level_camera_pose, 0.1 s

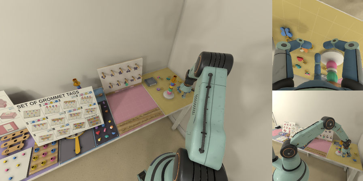R 422 705 614, 10 98 15, -96 14 -25, 34, tips 0 -25 132, 21 12 132, -21 12 133. Base. Head -25 47. Camera 1562, 0 73 68, 100 0 0
R606676403510598515404514475034t500500500i500500500m500500500 B500500500 E500500

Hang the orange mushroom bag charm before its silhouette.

R606677411506599509406509467033
